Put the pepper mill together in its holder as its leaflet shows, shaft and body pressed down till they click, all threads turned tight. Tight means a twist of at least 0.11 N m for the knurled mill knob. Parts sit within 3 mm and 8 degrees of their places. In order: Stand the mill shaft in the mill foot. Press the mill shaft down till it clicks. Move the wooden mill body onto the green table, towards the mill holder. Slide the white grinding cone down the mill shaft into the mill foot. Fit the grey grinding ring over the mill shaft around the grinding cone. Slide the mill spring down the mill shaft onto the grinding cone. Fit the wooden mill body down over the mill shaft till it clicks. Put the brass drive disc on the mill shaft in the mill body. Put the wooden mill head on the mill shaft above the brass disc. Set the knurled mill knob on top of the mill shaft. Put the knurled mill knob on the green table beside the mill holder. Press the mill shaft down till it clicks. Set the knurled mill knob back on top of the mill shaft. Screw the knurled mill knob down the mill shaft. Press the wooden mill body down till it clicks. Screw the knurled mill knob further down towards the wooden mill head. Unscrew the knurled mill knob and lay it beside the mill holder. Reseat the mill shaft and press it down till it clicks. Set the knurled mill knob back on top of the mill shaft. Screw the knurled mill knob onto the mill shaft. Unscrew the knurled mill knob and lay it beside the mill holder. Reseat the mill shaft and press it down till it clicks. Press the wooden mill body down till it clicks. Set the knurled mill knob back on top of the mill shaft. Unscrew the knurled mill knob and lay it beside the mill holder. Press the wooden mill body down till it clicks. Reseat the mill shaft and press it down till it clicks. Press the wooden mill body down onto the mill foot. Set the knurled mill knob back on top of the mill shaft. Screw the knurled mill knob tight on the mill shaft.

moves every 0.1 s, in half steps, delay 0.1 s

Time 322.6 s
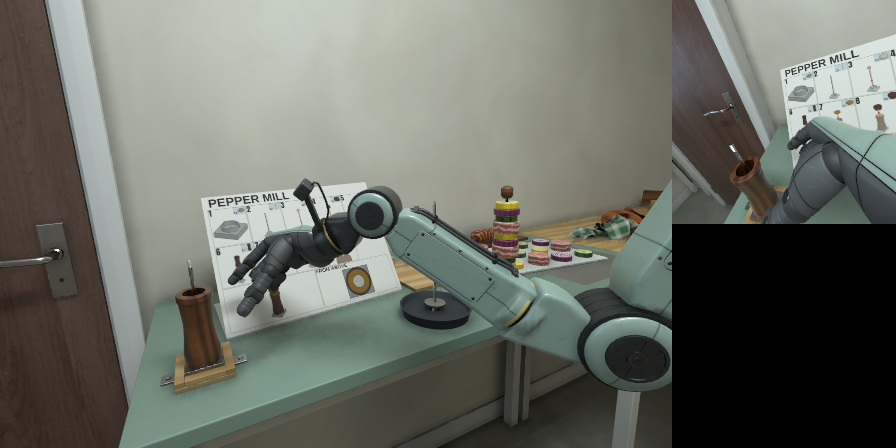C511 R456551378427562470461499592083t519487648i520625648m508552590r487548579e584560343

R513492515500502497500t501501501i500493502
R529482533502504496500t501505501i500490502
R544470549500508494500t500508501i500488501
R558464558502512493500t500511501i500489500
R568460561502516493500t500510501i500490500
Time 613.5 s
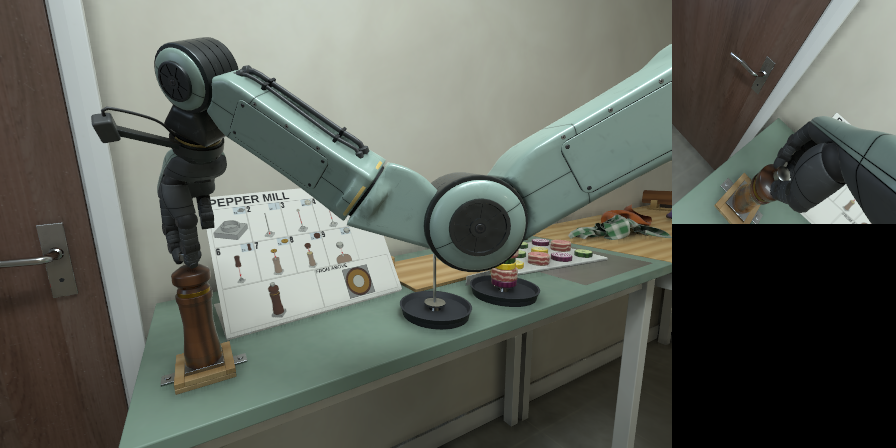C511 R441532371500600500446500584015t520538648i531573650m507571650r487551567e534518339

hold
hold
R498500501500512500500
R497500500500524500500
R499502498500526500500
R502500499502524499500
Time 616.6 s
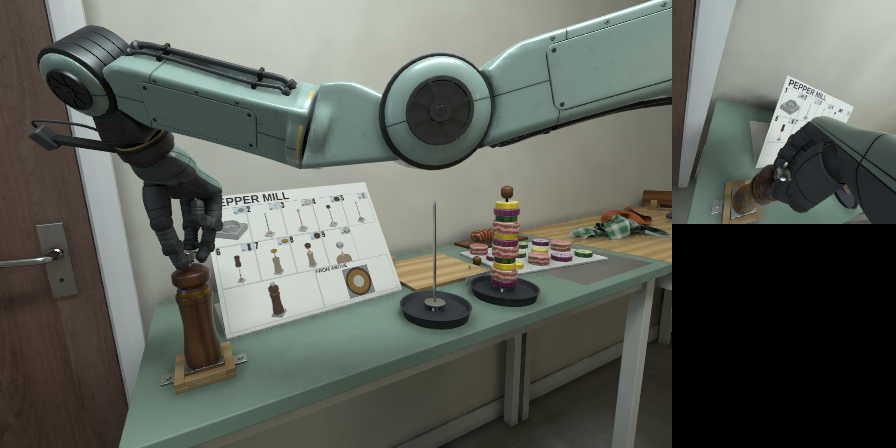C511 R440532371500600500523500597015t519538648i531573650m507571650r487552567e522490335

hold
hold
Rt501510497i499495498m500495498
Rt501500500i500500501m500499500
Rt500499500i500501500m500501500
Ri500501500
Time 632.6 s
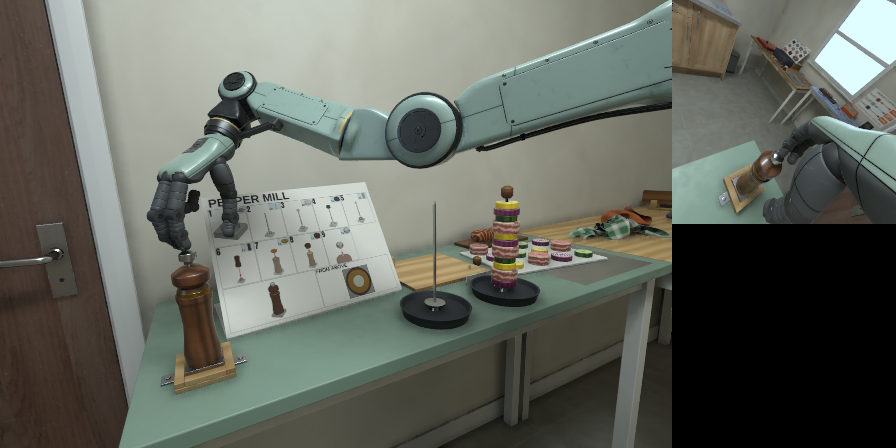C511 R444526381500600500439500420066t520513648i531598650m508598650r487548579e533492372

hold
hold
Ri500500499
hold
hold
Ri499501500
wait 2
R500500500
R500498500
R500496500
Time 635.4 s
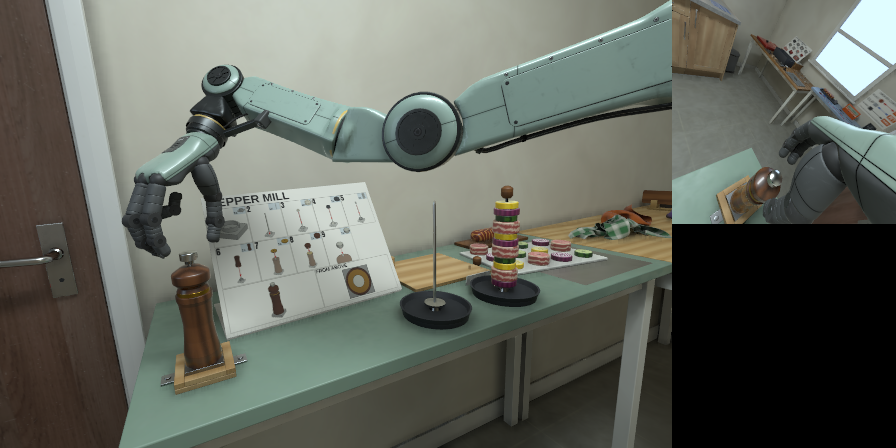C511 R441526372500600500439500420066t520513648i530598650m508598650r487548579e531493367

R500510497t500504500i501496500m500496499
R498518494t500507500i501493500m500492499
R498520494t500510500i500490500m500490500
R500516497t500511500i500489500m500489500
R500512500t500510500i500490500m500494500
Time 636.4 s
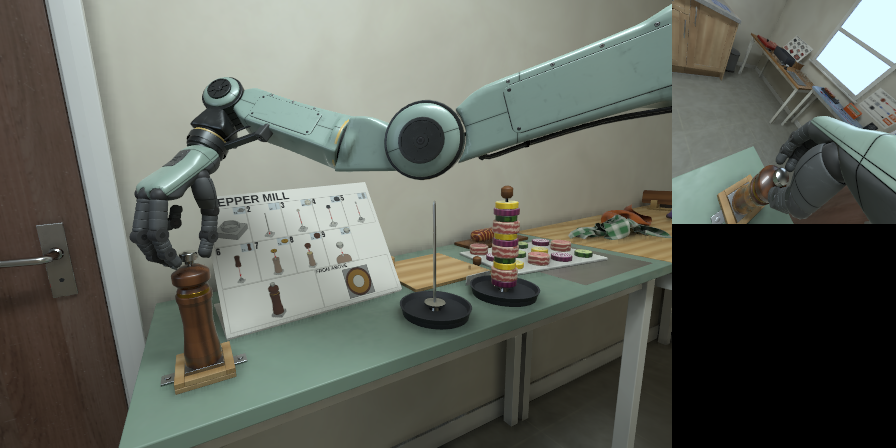C511 R440531371500600500439500420036t520528649i531583650m508583650r487548579e531496367

Rt500503500m500498500r500500501
Rt500508498i499496499m500495499r500500498
Rt500501500i500499500m500499500r500500499
Rt500498500i500501500m500501500r500500501
Rr500500501
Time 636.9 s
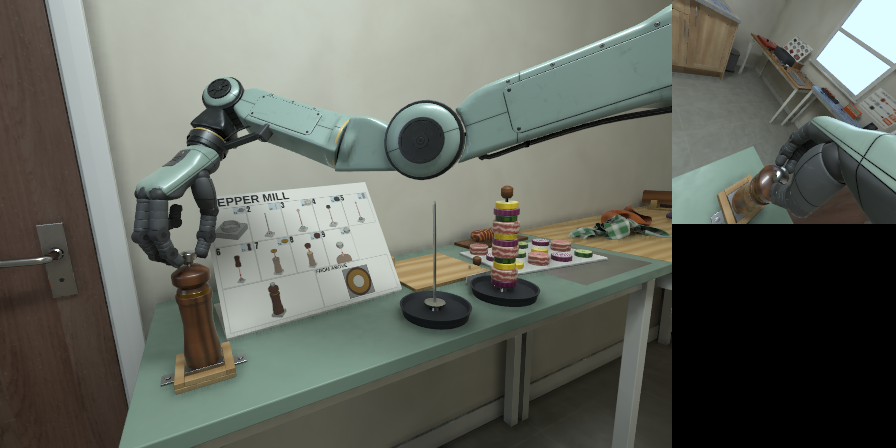C511 R440531371500600500439500420027t520534648i530580649m508580649r487548578e531496367

Rt500498501r500500501
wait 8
Rt500504500i500498500m500497500
Rt500506500i500497500m500495500
Ri500497500
Rt500505500i500496500m500495500
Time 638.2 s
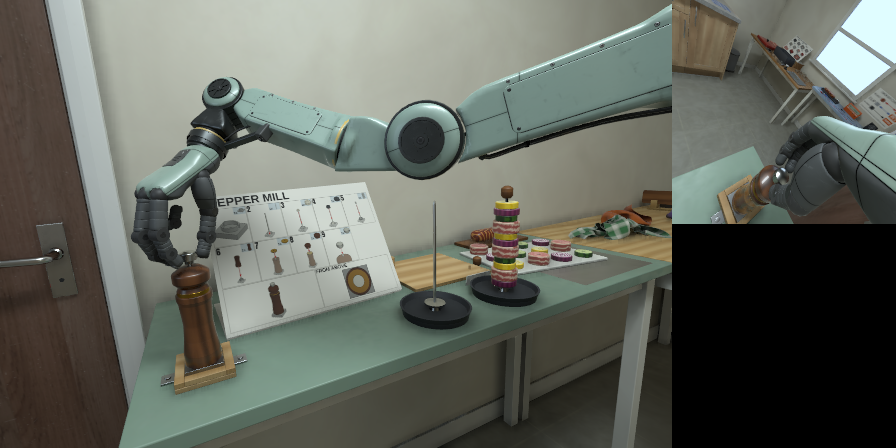C511 R440531371500600500439500420025t520535649i531580650m508578650r487548580e531496367

Rt500505500m500495500
Rt500500499i500496500m500495500
Rt500499500i500496501m500501500
Rm500501500
Ri500495500
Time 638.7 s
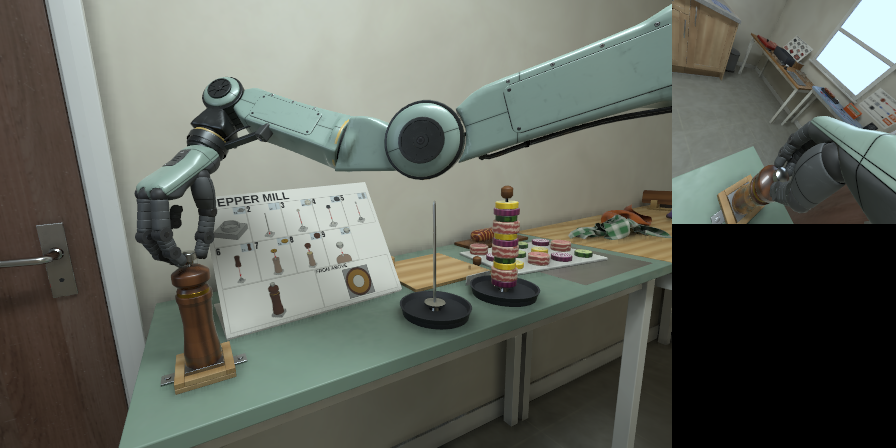C511 R440531371500600500439500420020t520536649i531575650m508574650r487548580e531496367

Rt500502499i500499499m500498499r500500499
hold
Rr500500498
Rm500499500
hold
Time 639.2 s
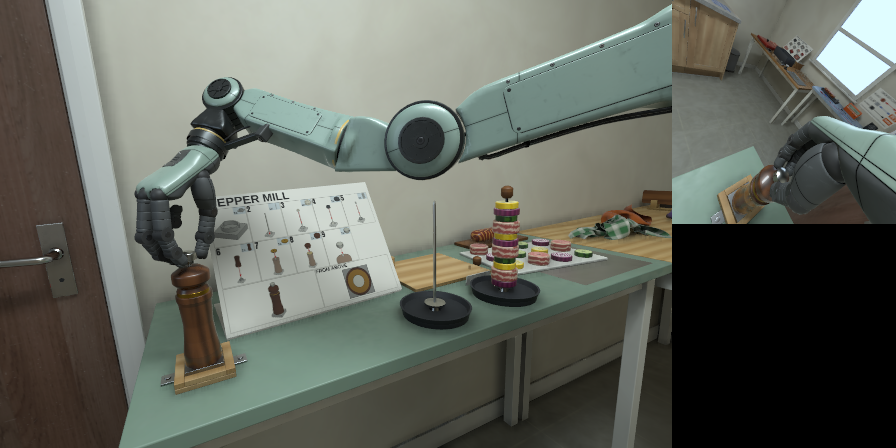C511 R440531371500600500439500420019t520536648i531574650m508574649r487548578e531496367

hold
Rt500505500i499498500m500498500r500500499
Rt500505499r500501497
hold
R500498500m500498499r500501497
R500496500
hold
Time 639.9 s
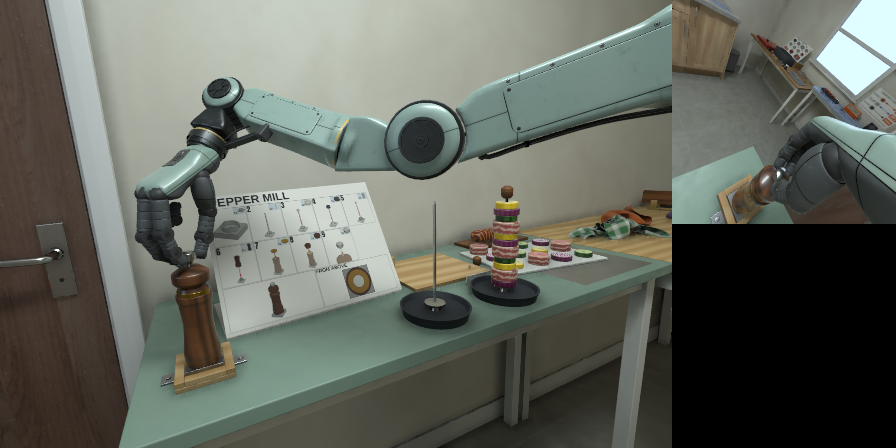C511 R440531371500600500439500420018t519537649i530574650m508574650r487549574e531496367

hold
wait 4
R500496500
R500492500
R503492500
R503494500
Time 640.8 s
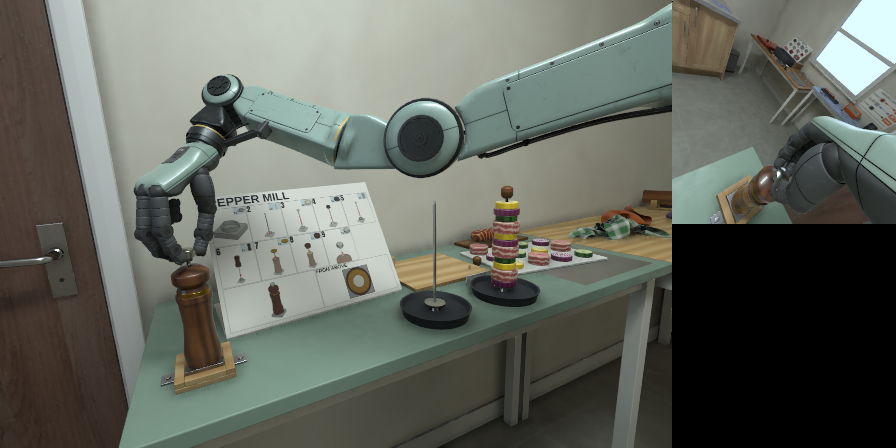C511 R440529371500600500439500420018t519537648i530574650m508574650r487550574e531495367

R503498503
R503498503
hold
Rt501504499i500497499m500497499r500500499
Rt501505499r500500498
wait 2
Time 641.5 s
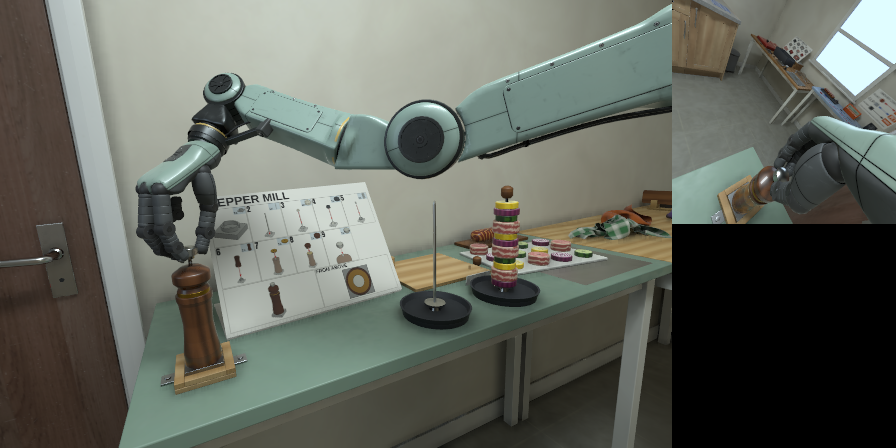C511 R441529372500600500439500420018t520537649i531574650m508574650r487550573e531495367

R500500500r500501499
R499500498
R497502497
R499504498
R500506500
hold
R500502500
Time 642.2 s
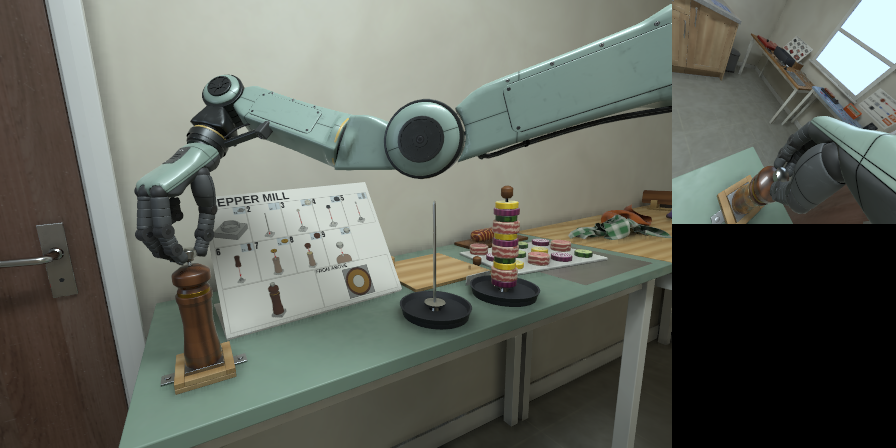C511 R440530372500600500439500420018t520537649i531574650m508574650r487551571e531495367

hold
hold
hold
Rt500502500i500499500m500499500
Rt500499500i500499500m500499500
Ri500501500m500501500
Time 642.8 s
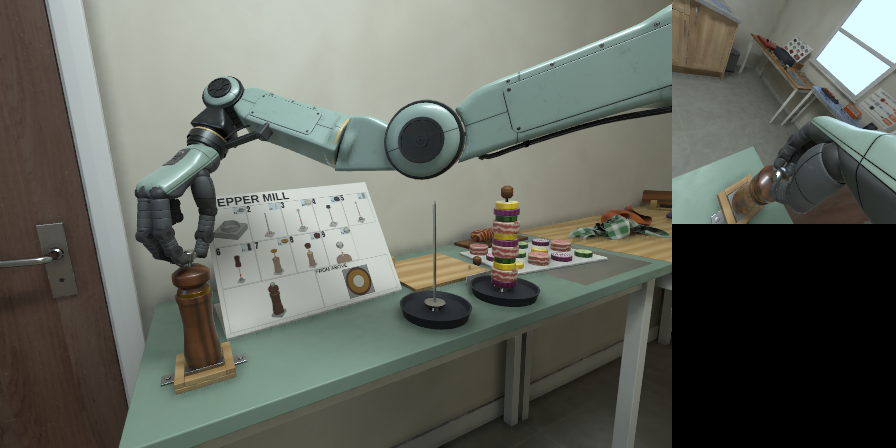C511 R440531372500600500439500420019t520536649i531574650m508574650r487551571e531496367

R500500500
Rt500499500i500502500m500502500
Ri500502500m500502500
Rt500495500i500505500m500505500
Rt500492500i500509500m500509500r500499504
Rt500490500i500511500m500511500r500499506
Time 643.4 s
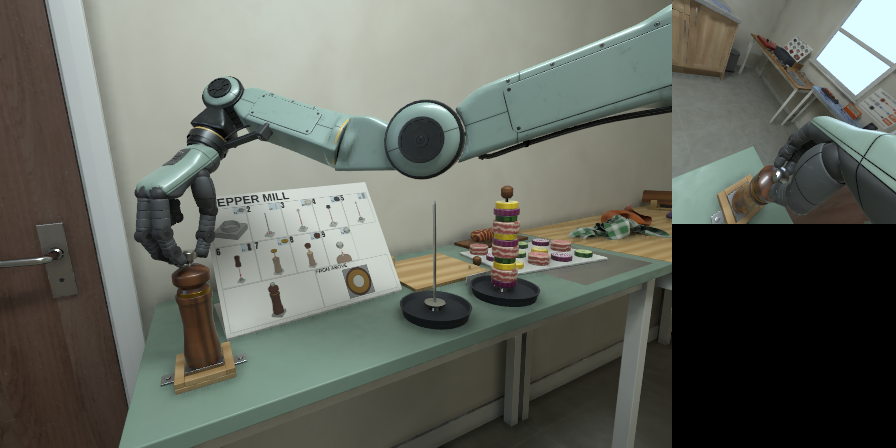C511 R440531372500600500439500420026t519533649i531578650m508578650r487551571e531496367

Rt500489500i500512500m500512500r500499506
Rt500489500i500511500m500511500r500499504
Rt500488500i500511500m500511500r500499503
Rt500492500
Rt500496500
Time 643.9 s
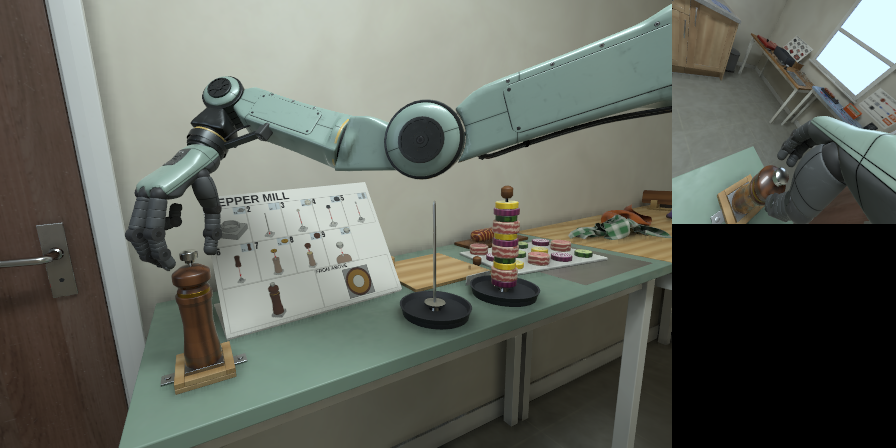C511 R440531372500600500439500420058t519518649i531594650m509594650r487549579e531496367

hold
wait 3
R500494500
R500484500
R501476502
R504472505
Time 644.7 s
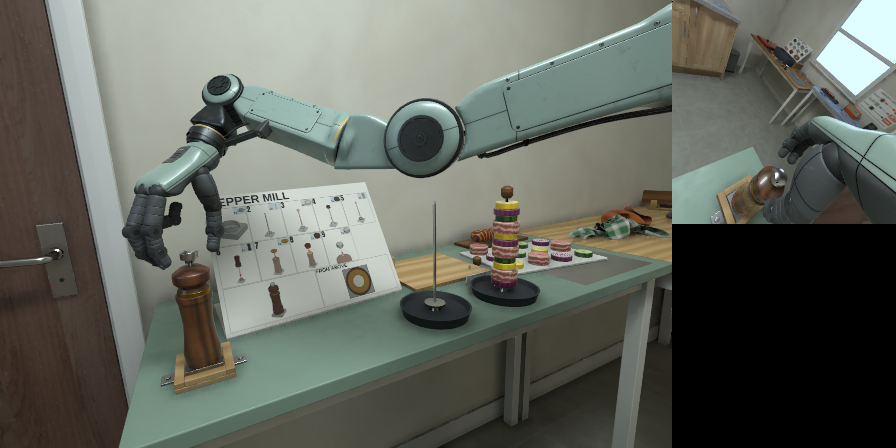C511 R440529372500600500439500420066t519514649i531598650m509598650r487548580e531495367

R507474515
R512482526
R513492534
R514500535
R512504529
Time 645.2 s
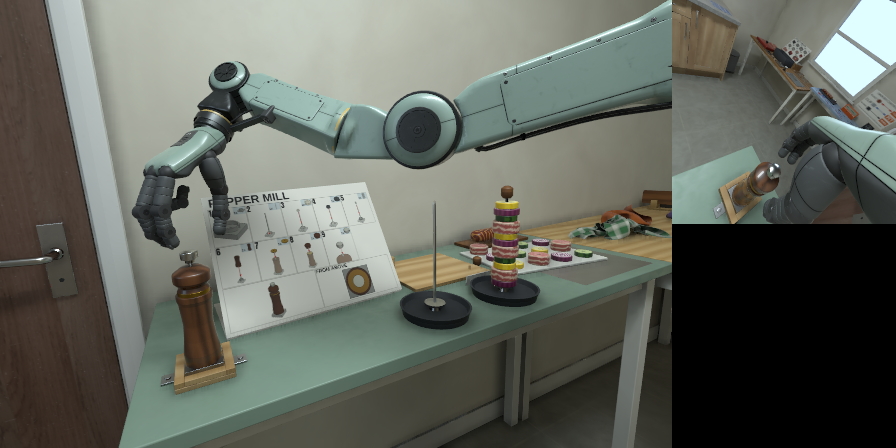C511 R443524377500600500439500420066t519514649i531598650m509598650r487548580e531492370

R507508518
R502506506
R501506502
hold
hold
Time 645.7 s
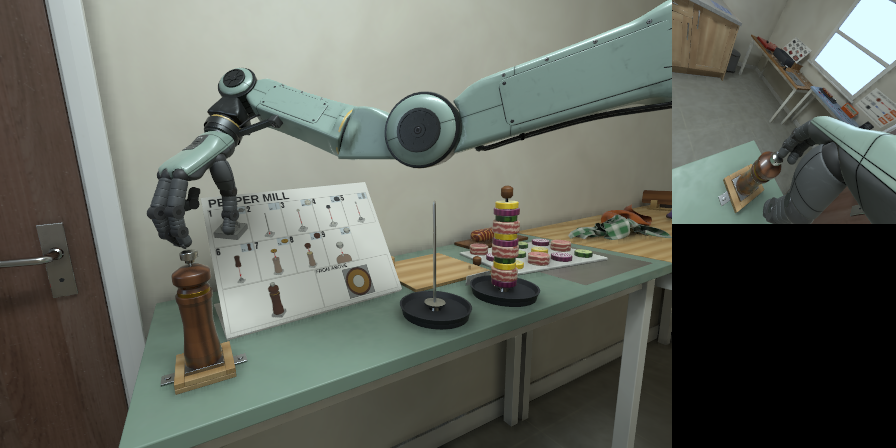C511 R444525381500600500439500420066t519514649i531598650m509598650r487548580e533492372

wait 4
R500502500
R500504500
R500506500
R500506500
R500508500
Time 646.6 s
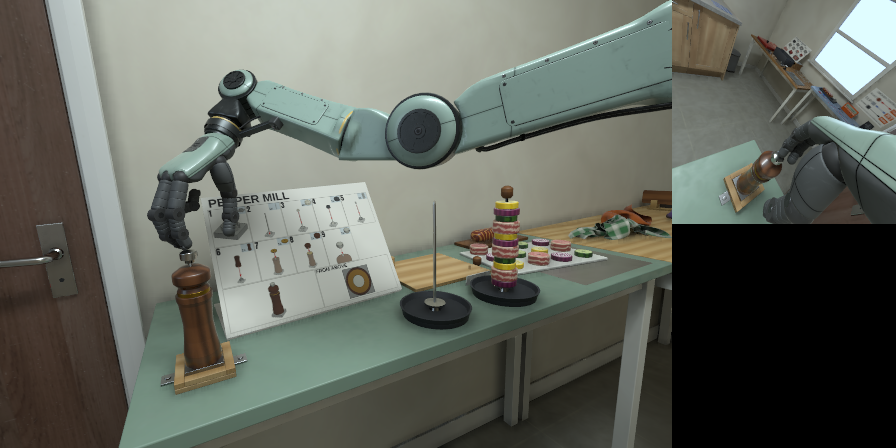C511 R444526381500600500439500420066t519514649i531598650m509598650r487548580e533493372

R498510501
R498512501
R500514503
hold
hold
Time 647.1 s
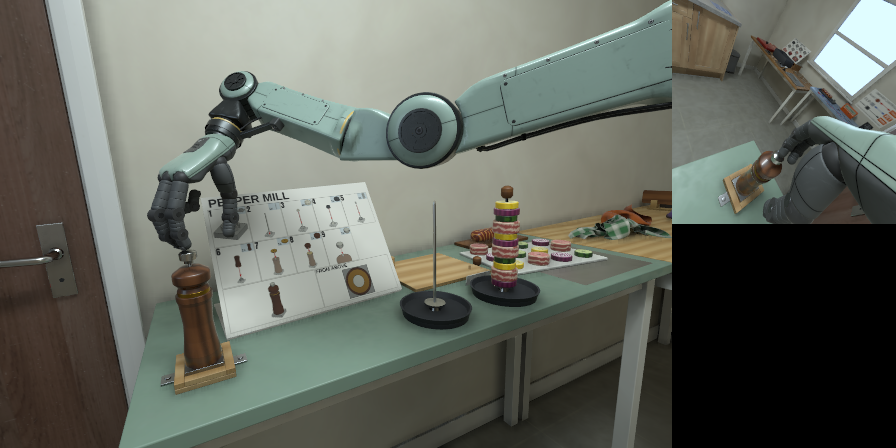C511 R444526381499600499439499420066t519514649i531599650m509598650r487548580e533492373

hold
hold
Ri499499500
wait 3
R498516501
hold
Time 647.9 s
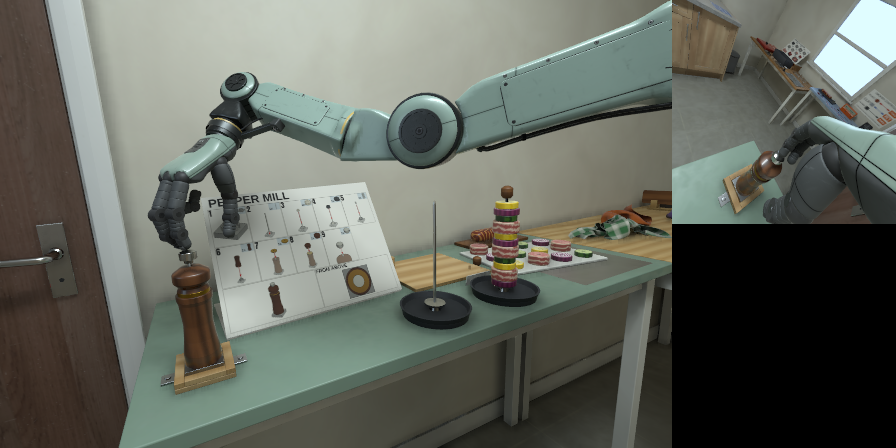C511 R444526381499600499439499420066t519514649i530599650m509598650r487548580e533492373

R500518503
R500520503
hold
hold
Ri500498501
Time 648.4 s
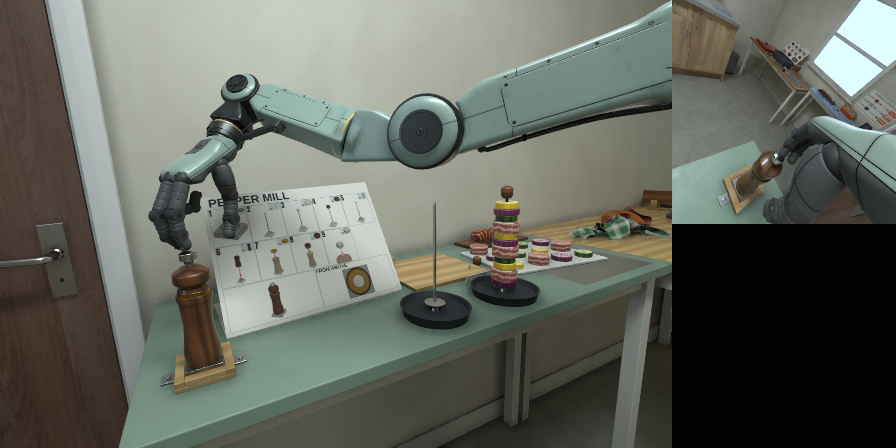C511 R444526381499600498439498420066t519514649i530599650m509598650r487548580e533493373

hold
Ri501498501
hold
Ri500498500
hold
hold
hold
R498520501
hold
hold
hold
R500520503
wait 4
R498518501
R498516501i499499500
R498514501
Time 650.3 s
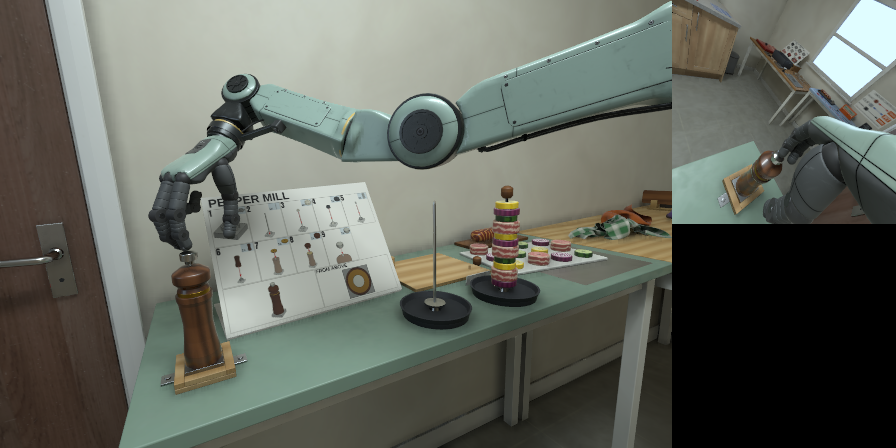C511 R444526381499600498439498420066t519514649i531598650m509598650r487548580e533493373

R498512501
R498510501
hold
R498508501
hold
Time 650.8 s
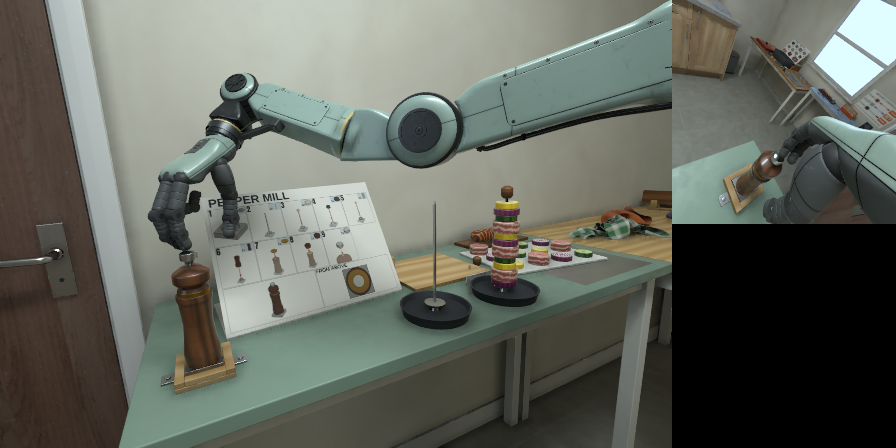C511 R444526381500600499439499420066t519514649i530598650m509598650r487548580e533492373

hold
Ri500500501
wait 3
R499510498
R499512498i500499500
hold
R500512500
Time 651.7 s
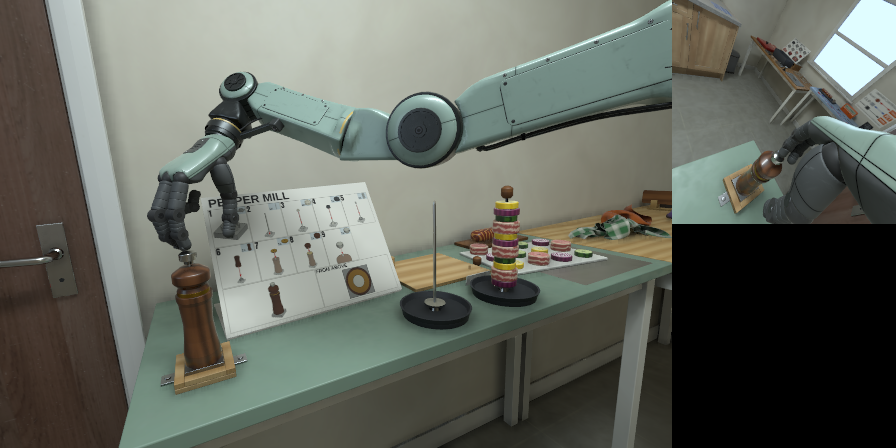C511 R444526381500600499439499420066t519514649i531598650m509598650r487548580e533492373

hold
hold
Ri501500500
Ri501500499
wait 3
R500512500i499500501
R500514503
R500516503
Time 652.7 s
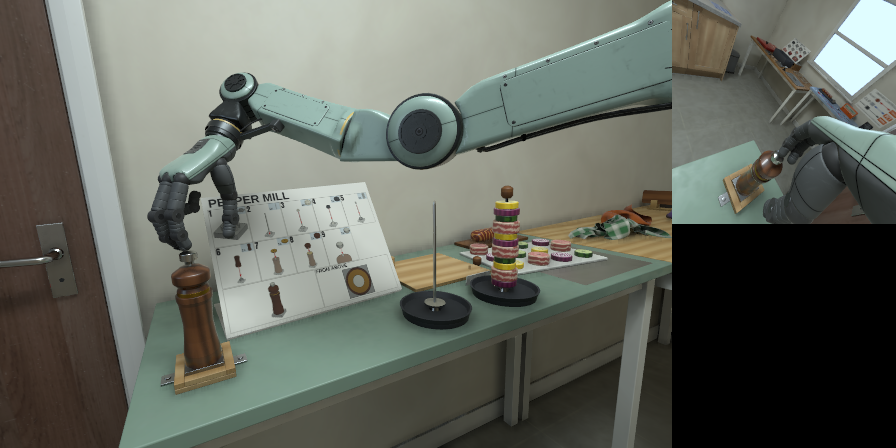C511 R444526381499600499439499420066t519514649i531599649m509598650r487548580e533493373

R500520503
hold
Ri500498501
hold
hold
hold
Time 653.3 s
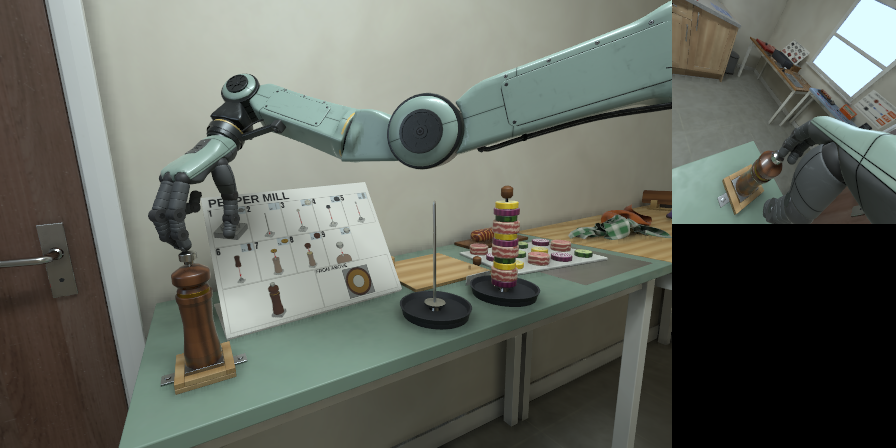C511 R444526381499600498439498420066t519514649i530599650m509598650r487548580e533493373

hold
Ri499498500
hold
hold
R498518501i500498500
hold
R498516501
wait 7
Ri500500501
hold
hold
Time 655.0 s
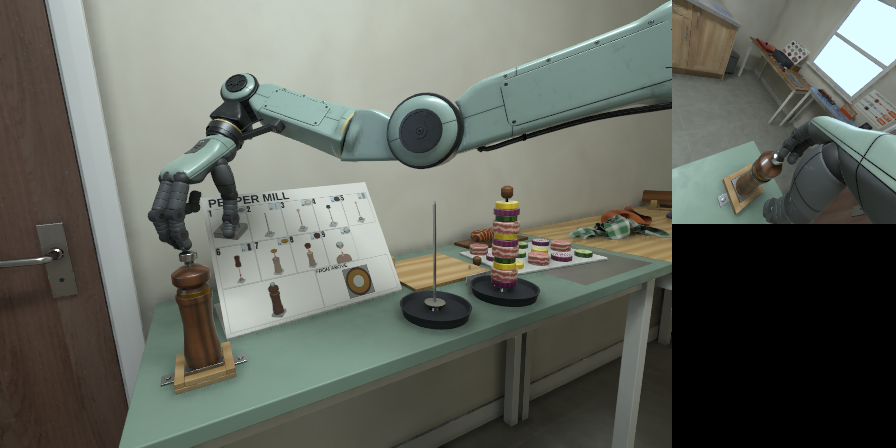C511 R444526381499600498439498420066t519514649i531599650m509598650r487548580e533493373

R498514501i500499500
hold
R500512500
R500510500
hold
Ri500499500
hold
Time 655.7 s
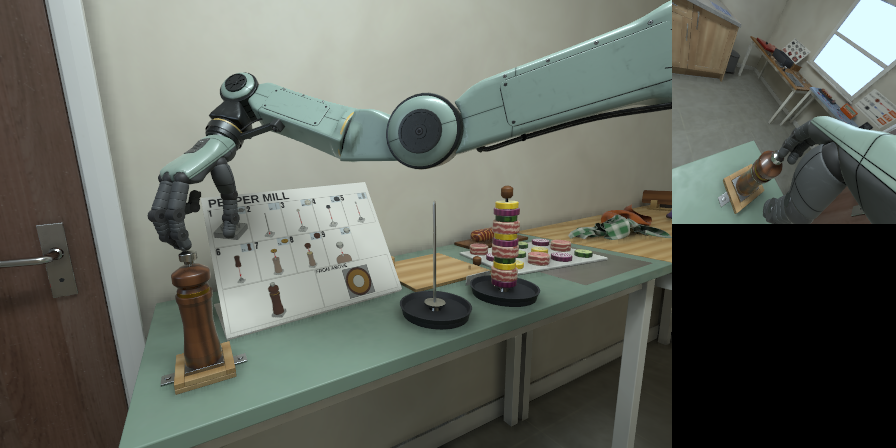C511 R444526381500600499439499420066t519514649i531599650m509598650r487548580e533493373

hold
Ri500499500
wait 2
R500508500
R500506500
R499504498
R499500498
R500498500
R500496500
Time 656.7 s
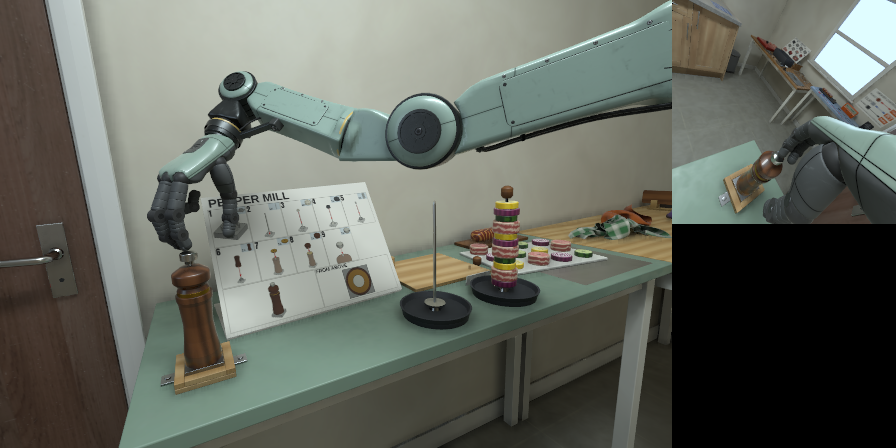C511 R444526381500600500439500420065t519514649i531598650m509598650r487548580e533493372

R500496500i500501500
R500496500
hold
hold
hold
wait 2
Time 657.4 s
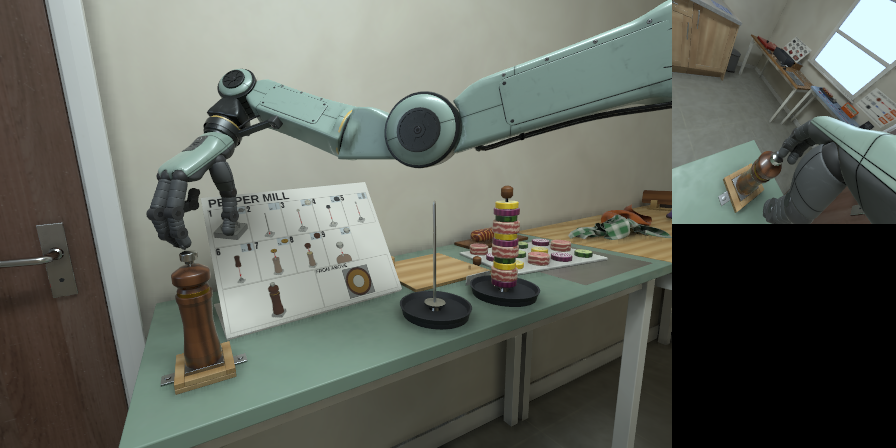C511 R444525381500600500439500420066t519514649i531598650m509598650r487548580e532492372

R498496494t500503500i500496500m500496500
R495492488t500507500i500493500m500493500
R492492478t500510500i500490500m500490500
R489496472t500511500i500489500m500489500
R488500471t500509500i500495500m500495500
R489502472t500503500i500495500m500496500
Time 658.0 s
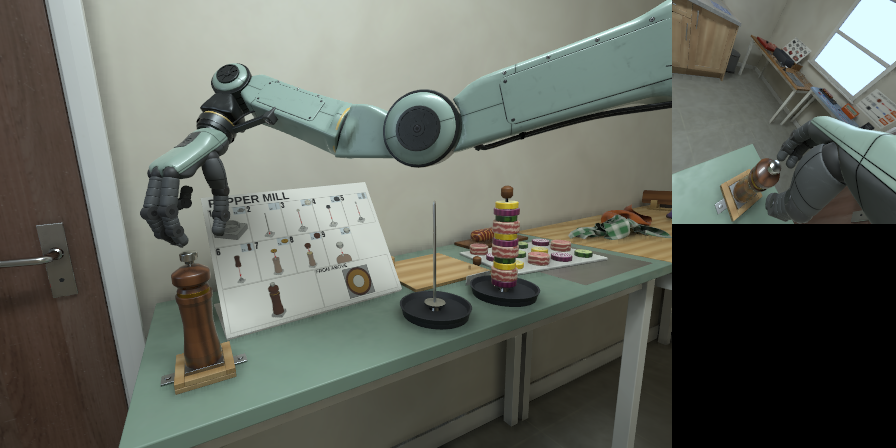C511 R442524376500600500439500420043t519524649i531587650m509586650r487548580e531492369

R490504477t500503500
R494506484t500502499m500497499r500500499
Rt500501500m500499500r499500500
R499502498t500501500r500500501
Rr500500501
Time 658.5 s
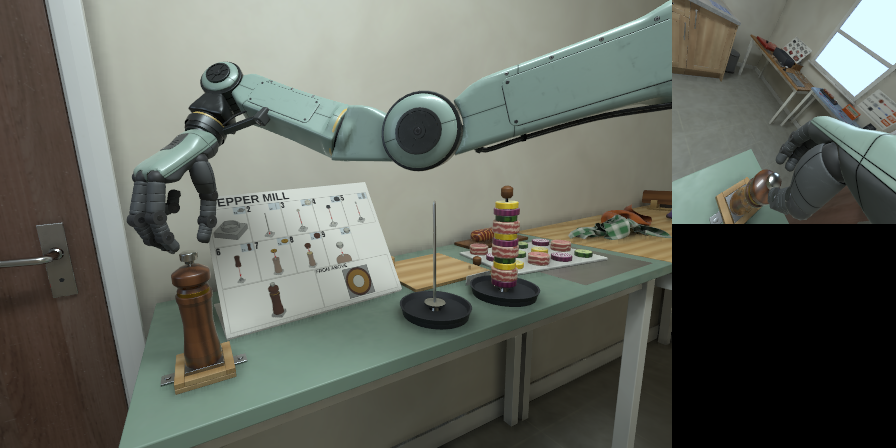C511 R441525372500600500439500420036t519529648i531583650m508583649r487548579e530493367

hold
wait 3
R500508500
R500518500
R500522500
R500520500
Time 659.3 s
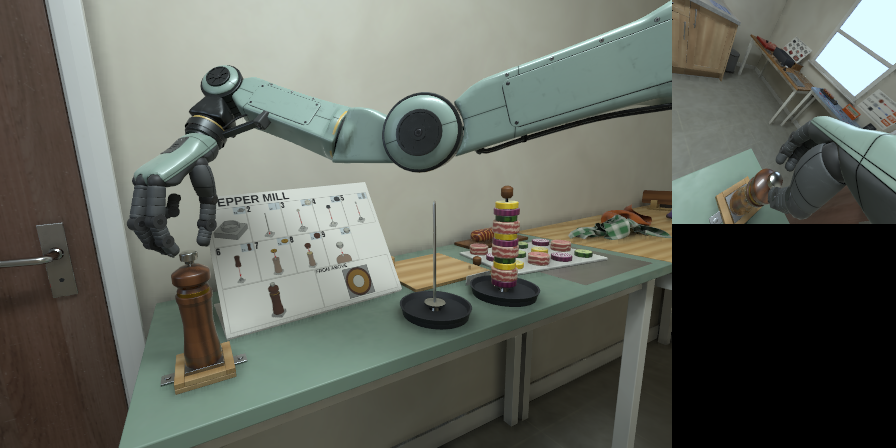C511 R440528371500600500439500420036t519529649i531583650m509584650r487548580e531494367

R503516500
R502512499
R500506500
hold
hold
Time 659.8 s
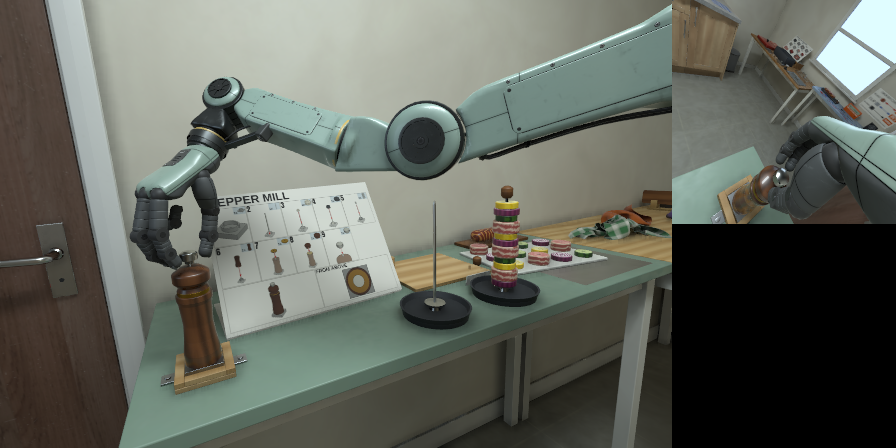C511 R440531372500600500439500420036t519529649i531583650m509584650r487548580e531496367

R500500500
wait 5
R501500502
hold
hold
hold
hold
Rt500504500i500496500m500496500
Rt500505500i500495500m500495500
Rt500505500i500495500m500495500
Rt500505500i500495500m500495500
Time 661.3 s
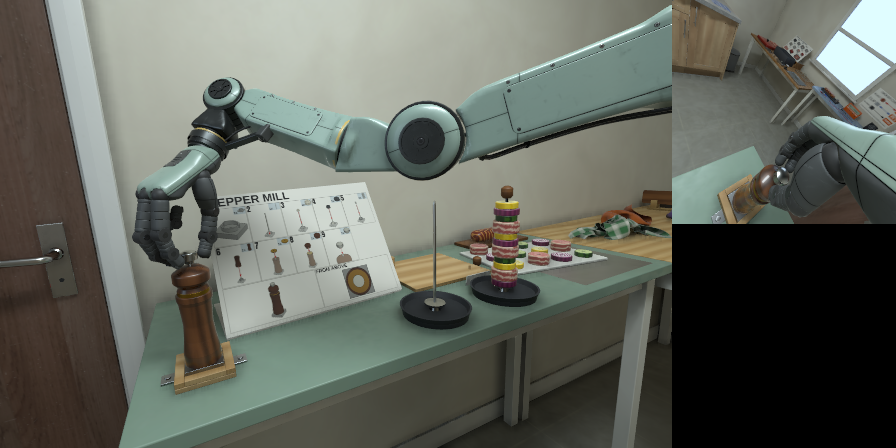C511 R441531372500600500439500420027t520533649i531579650m508579650r487548580e531496367

Rt500504500i500495500m500495500
Rt500504500i500495500m500494500
Rt500504500i500495500m500494500
Rt500501500i500499500m500499500
Rr500500499
R500500500r500500498
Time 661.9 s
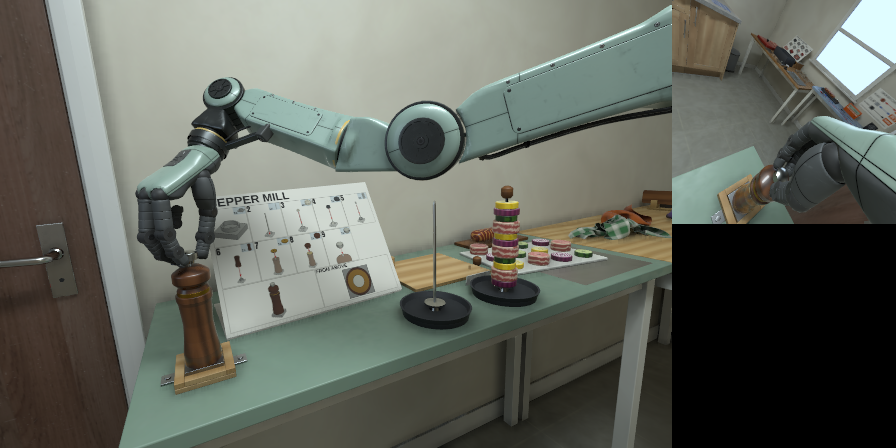C511 R441531372500600500439500420019t520536649i531574650m509574650r487548579e531496367

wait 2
Rt500505498i499498499m499498498r500500498
Rt500506498r500500497
R500498500t500507498i499496499m500496499r500500496
hold
R500496500t501505499r500501497
hold
